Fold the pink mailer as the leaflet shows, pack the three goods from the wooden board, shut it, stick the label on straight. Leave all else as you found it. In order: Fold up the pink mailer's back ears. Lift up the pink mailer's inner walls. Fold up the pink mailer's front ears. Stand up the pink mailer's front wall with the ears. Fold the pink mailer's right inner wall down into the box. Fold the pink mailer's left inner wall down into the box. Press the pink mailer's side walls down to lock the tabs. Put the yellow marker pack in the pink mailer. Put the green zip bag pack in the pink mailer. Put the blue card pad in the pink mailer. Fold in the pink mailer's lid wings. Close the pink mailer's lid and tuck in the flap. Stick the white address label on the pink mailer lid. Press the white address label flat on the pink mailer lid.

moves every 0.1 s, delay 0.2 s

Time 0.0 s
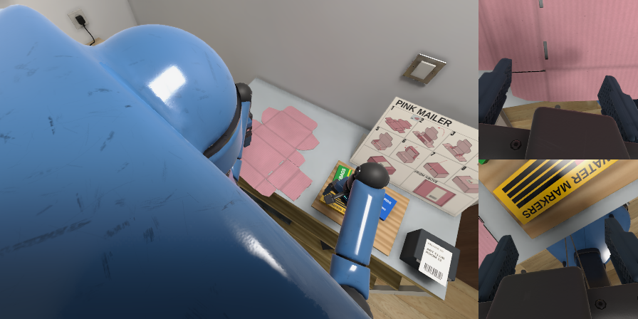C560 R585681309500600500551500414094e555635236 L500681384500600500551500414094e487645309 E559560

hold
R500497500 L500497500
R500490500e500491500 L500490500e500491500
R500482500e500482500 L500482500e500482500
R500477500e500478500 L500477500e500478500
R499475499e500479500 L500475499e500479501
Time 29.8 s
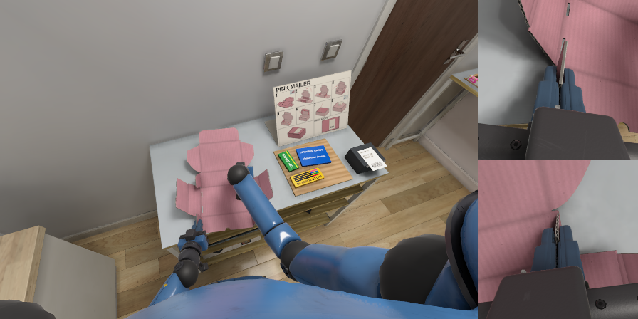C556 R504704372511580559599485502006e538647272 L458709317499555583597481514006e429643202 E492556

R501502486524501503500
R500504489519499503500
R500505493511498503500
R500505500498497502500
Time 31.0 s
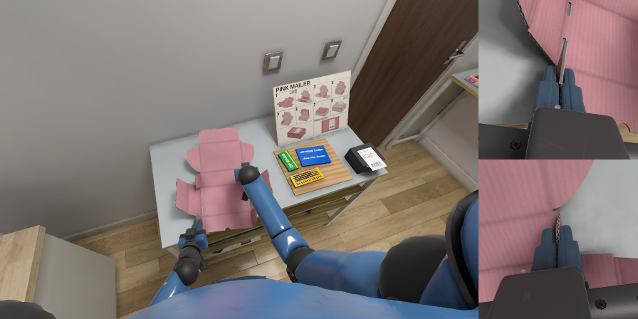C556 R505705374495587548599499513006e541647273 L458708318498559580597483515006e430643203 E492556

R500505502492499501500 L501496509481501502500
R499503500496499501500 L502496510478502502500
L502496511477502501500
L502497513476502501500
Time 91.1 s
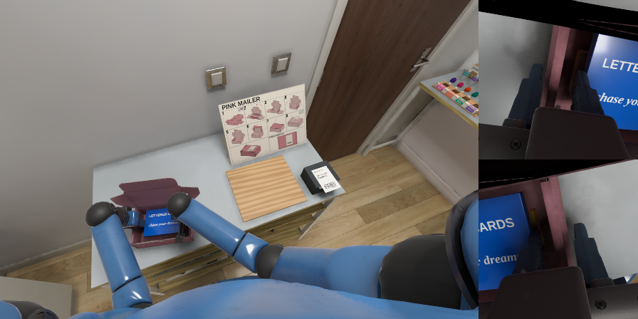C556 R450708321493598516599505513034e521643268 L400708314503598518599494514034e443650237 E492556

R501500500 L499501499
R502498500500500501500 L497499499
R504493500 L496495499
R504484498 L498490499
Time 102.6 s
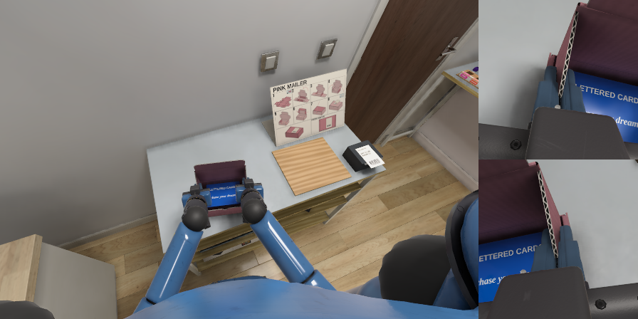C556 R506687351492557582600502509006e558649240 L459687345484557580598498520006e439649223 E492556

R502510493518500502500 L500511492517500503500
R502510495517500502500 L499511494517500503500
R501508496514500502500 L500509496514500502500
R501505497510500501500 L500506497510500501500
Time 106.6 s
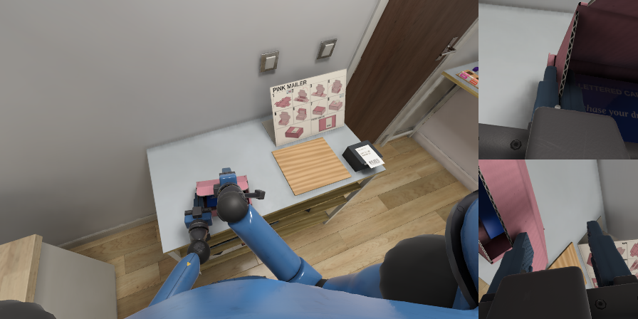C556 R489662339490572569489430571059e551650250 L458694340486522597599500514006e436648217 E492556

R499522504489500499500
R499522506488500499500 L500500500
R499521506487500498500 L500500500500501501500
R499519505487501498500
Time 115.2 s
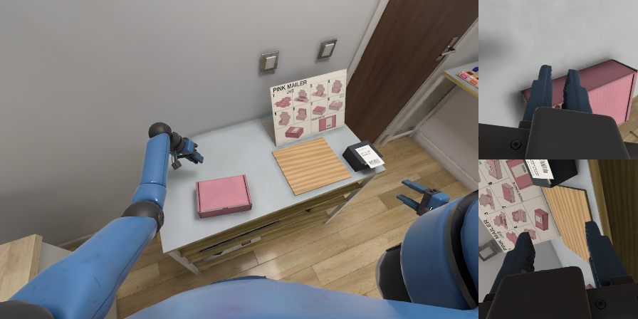C556 R653680340469548582503587450056e598635266 L456689378544589510589458486016e438629293 E492556

hold
L500500500
hold
hold
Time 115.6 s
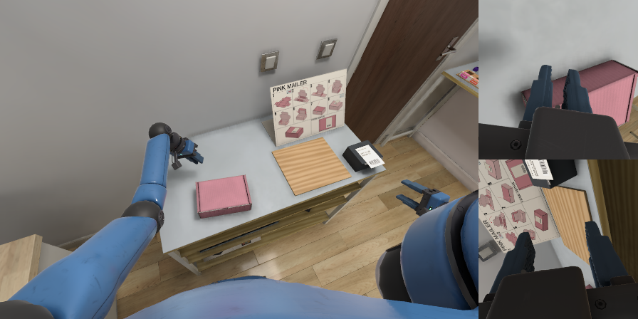C556 R653680340469548582503587450056e598635266 L456689378544589511590458486016e438629292 E492556

B500499501
B497496504
B494489510
B490482517
B487476522
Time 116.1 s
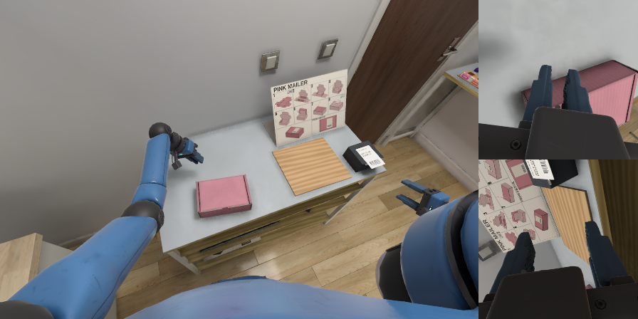C556 R654680340469549582503586450056e599635266 L457690378544589510589457486016e439629292 E492556

B484471526
B483466530
B482463533
B481462535
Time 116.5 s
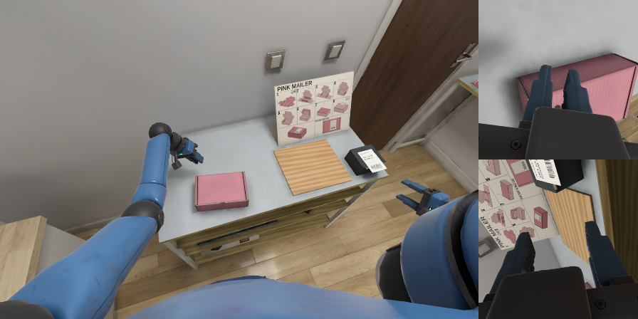C556 R653680340469548582503587450056e598635267 L456689378544589511590458486016e438629293 E492556

B480462536
B481462535
B482464532
B483468529
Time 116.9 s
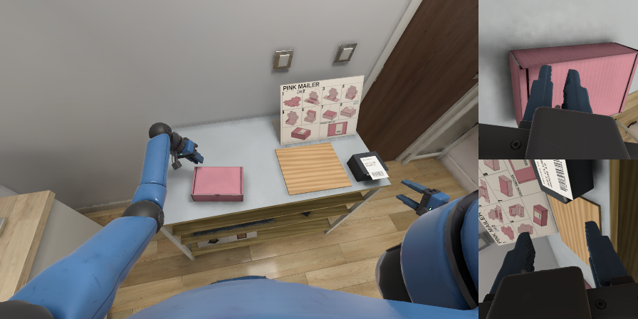C556 R653680340469548582503587450056e596635266 L456689378544589510590458486016e437629294 E492556

B485473525
B489478521
B492484515
B495491509
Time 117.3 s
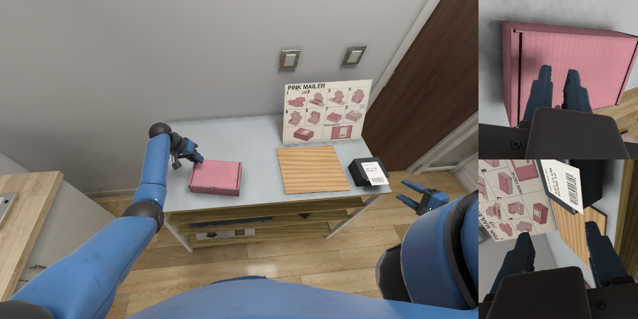C556 R653680341469548582503587450056e596635267 L456689378544589511590458486016e436629294 E492556

hold
hold
hold
hold
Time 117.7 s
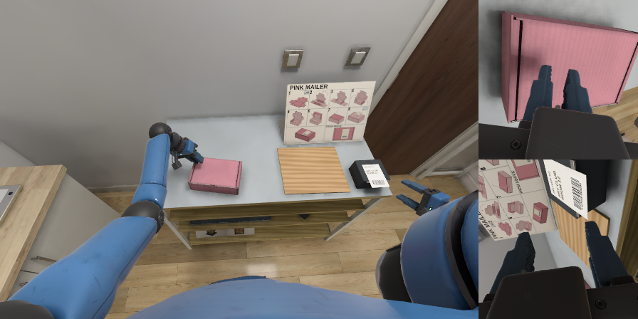C556 R653680340469548582503587450056e597635266 L456689378544589511590458486016e438629292 E492556

hold
hold
R500508503
R498516507
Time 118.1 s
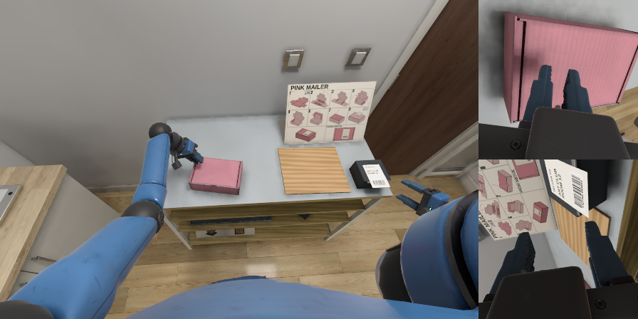C556 R653680340469548582503587450056e597635266 L456689378544589511590458486016e438629292 E492556

R495522514
R493525520
R493521518
R496513513
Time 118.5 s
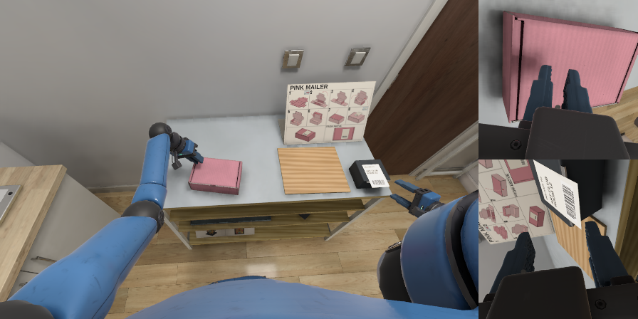C556 R651689346468548582503587450056e601633270 L456689378544589511590458486016e438629293 E492556

R498506507
hold
hold
hold
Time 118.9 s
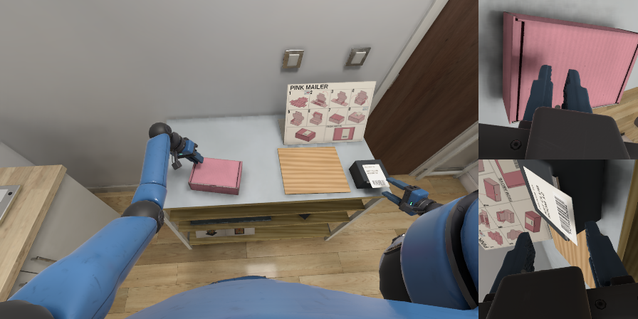C556 R650693350469548582503587450056e602631272 L456689378544589510590458486016e438629292 E492556

hold
hold
R500499499
hold
hold
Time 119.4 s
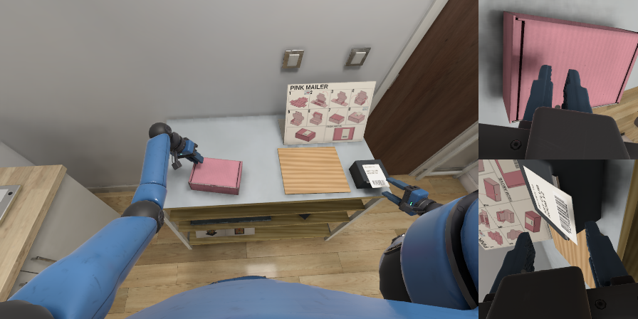C556 R650693350469548582503587450056e602631272 L456689378544589510590458486016e438629292 E492556

hold
R500500501500500500496
R500501502
R500502504
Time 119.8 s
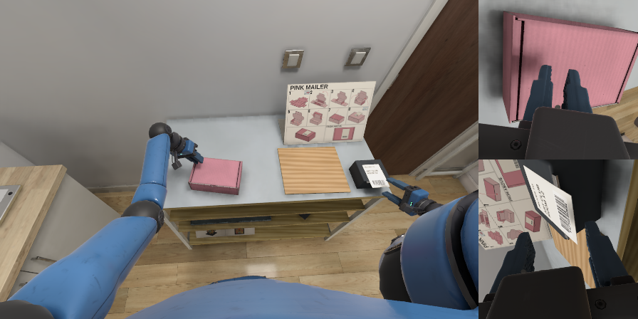C556 R650693350469548582503587450056e602631273 L456689378544589511590458486016e438629293 E492556

R499504506
R498506509
R497506511
R496505509
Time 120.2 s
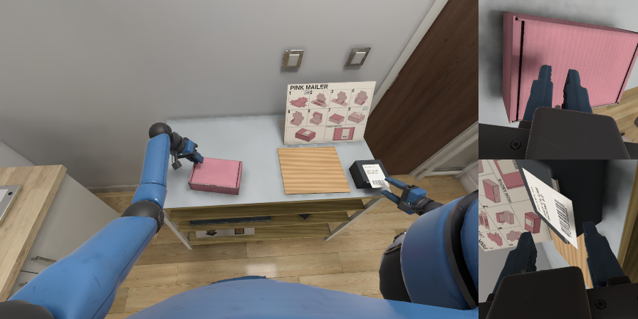C556 R650694352469548582503587450052e603630274 L456689378544589511590458486016e438629292 E492556

R497504506
R499502503
R500500501
hold
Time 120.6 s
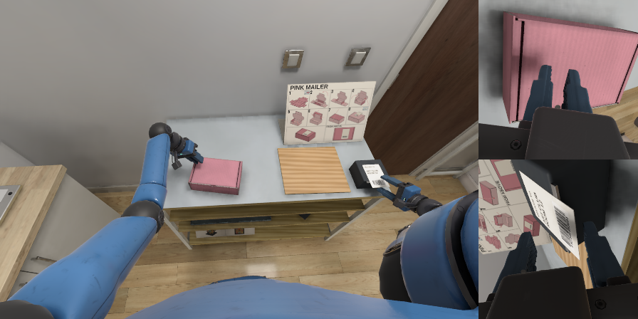C556 R648696355469548582503587450052e605627277 L456689378544589510590458486016e438629292 E492556

hold
R500500500500500500460
R500500500500500500460
R500499500500500500460
hold
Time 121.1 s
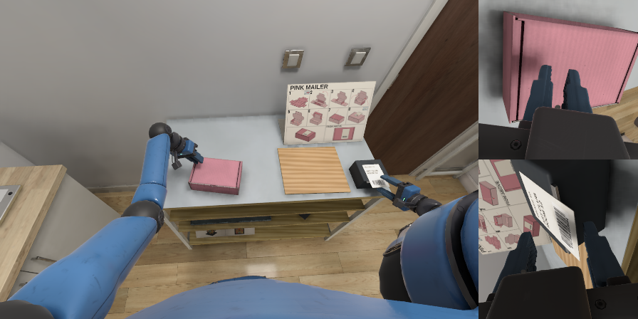C556 R648697356469548582503587450052e606626277 L456689378544589511590458486016e438629292 E492556

R500500499
R500500499500500500460
R500500500500500500472
hold
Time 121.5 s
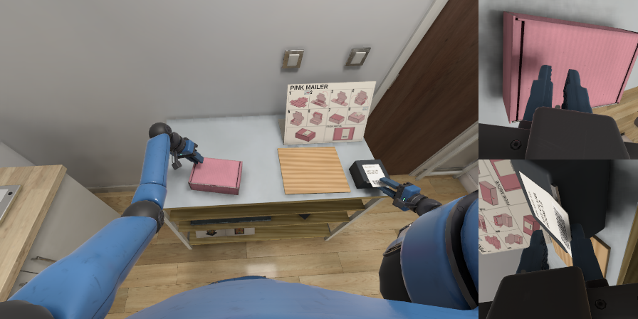C556 R648696356469548582503587450013e606626277 L456689378544589511590458486016e438629292 E492556

R500499500
hold
hold
hold
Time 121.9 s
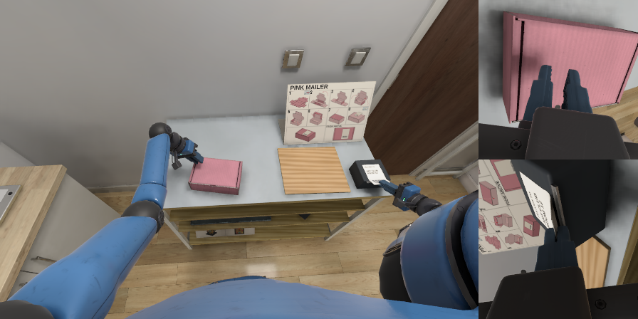C556 R648696356469548582503587450000e606626277 L456689378544589510590458486016e438629292 E492556

hold
R500498499
R500497499
R500494499
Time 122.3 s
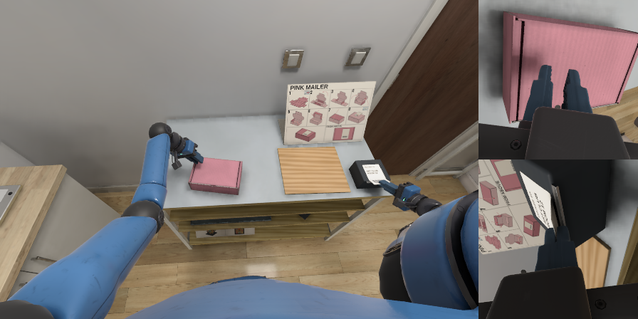C556 R648696356469548582503587450000e605627277 L456689378544589510590458486016e438629292 E492556

R500490499
R500483498
R499476498
R494471498
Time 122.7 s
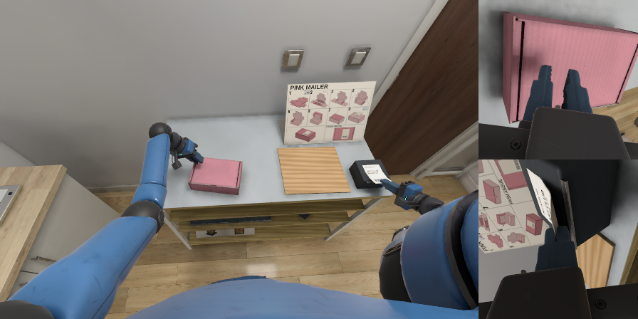C556 R648692355469549582503586450000e601630275 L456689378544589510590458486016e438629292 E492556

R486471498501501500500
R471478500
R456487502500501500500
R445493504500501500500
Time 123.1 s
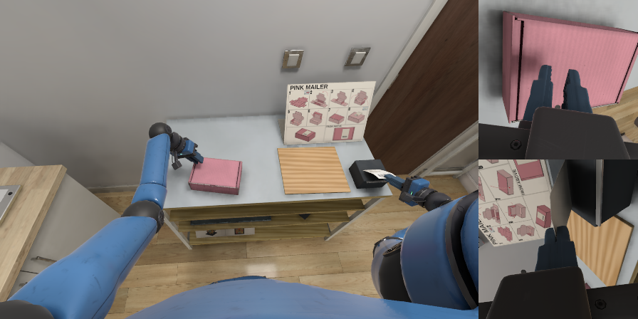C556 R644681355470548582503587450000e594636272 L456689378544589511590458486016e438629293 E492556

R438497504501502500500
R436499504501502500500
R436499504
R437499504501501501500
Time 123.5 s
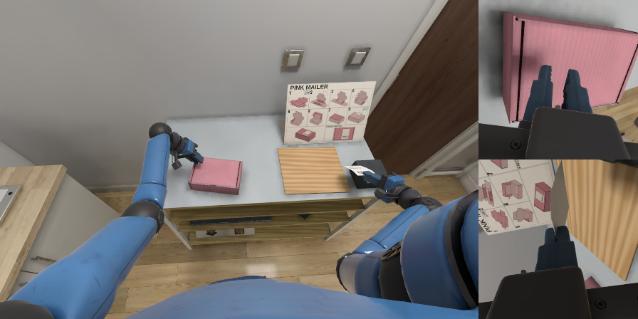C556 R616678356473549583502586450000e567648261 L456689378544589510590458486016e438629292 E492556

R437499504501502501500
R437499504500502500500
R437499503500502500500
R438499503
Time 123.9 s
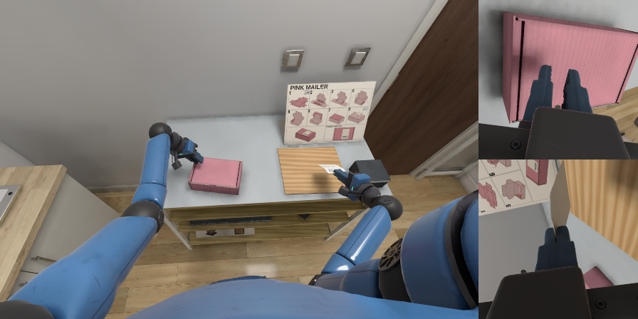C556 R591678358475549584500586450000e553650253 L456689378544589510590458486016e438629292 E492556

R438499503501501501500
R438499504501502501500
R438499504500502500500
R437499504500501500500
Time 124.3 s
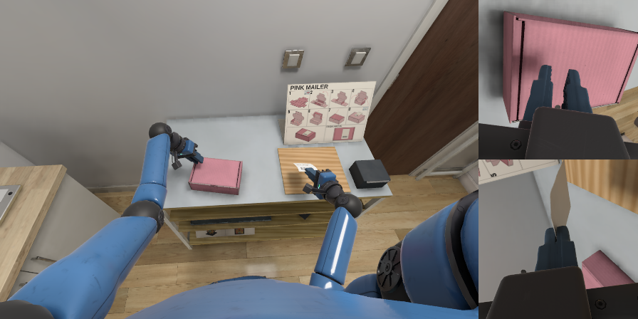C556 R560678360477548584498586450000e545649235 L456689378544589510590458486016e438629293 E492556

R437500504500501500500
R437499504500502500500
R437499505
R439500505501501501500
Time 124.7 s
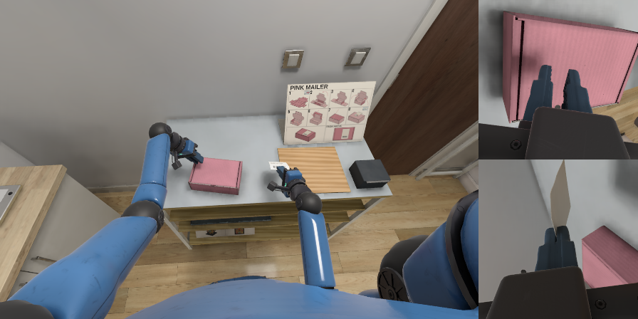C556 R532677361480549585497586450000e553648232 L456689378544589511590458486016e438629293 E492556

R442501505501502501500
R447503504
R451504503499501500500
R454505503499501500500
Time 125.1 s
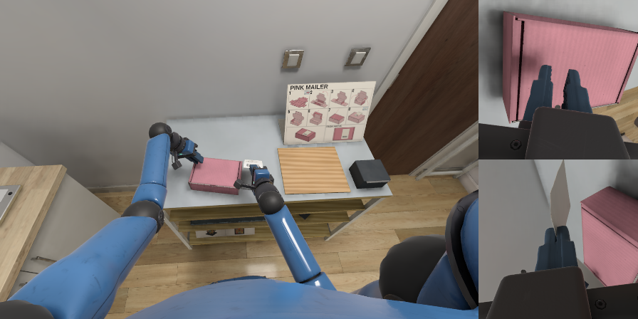C556 R509677363482548586496587451000e555649239 L456689378544589511590458486016e438629292 E492556

R456505503500501500500
R458505502500501500500
R461505502500501501500
R471504501
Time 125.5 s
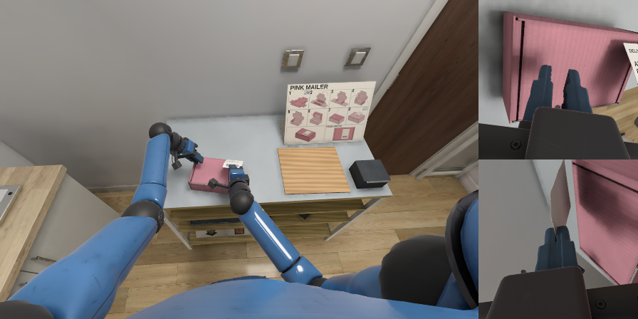C556 R487680364484548586495587451000e548650253 L456689378544589511590458486016e438629292 E492556

R481502501499500500500
R491500500
R498500500500500500500
hold
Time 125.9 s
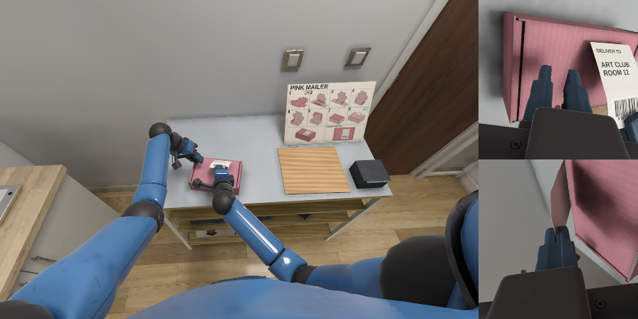C556 R478681365485548586494587450000e543650258 L456689378544589510590458486016e438629292 E492556

hold
R500501500 L501500500500500500484
R500503499 L502500501
R500506499 L504501502500499500500
